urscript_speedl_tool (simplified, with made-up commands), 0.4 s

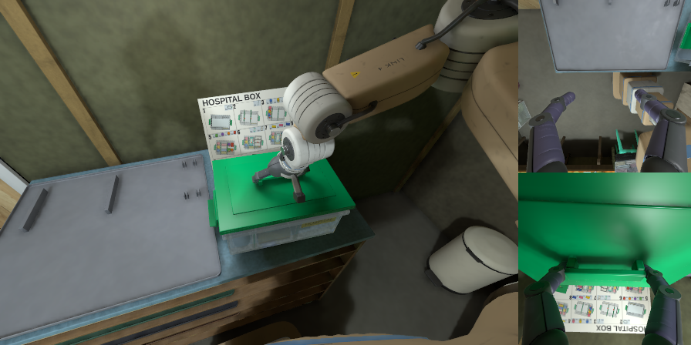R 54 424 394, -11 87 49, -98 0 -21, 105, tips 0 -60 147, 0 62 147. L -440 216 142, 0 100 0, 95 0 31, 91, tips 0 54 146, 0 -53 147. Base. Head -18 46. Camera 600, 0 72 69, 100 0 0

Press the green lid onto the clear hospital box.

right: speedl(in_tool([0.011, 0.008, -0.001, 0.00, -0.01, -0.02]), a=5)
right: rq_move(72)
right: set_thumb([0.000, 0.000, 0.000])
right: set_index([0.000, 0.000, 0.000])
left: speedl(in_tool([0.001, 0.001, 0.000, 0.00, 0.00, 0.00]), a=5)
left: rq_move(70)
left: set_thumb([0.000, 0.000, 0.000])
left: set_index([0.000, 0.000, 0.000])
set_base([0.000, 0.000, 0.000])
set_head([0.00, 0.00])
